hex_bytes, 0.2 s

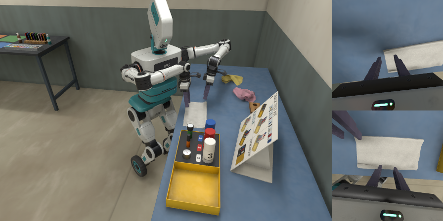R 131 809 1252, 12 99 -4, -26 -1 -97, 43. L 263 816 1360, -14 99 2, -18 0 -98, 47. Base. Camera 888, -1 57 82, 100 1 0

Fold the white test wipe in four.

8096848168038097C0AA9800800800800800800A1D800800800
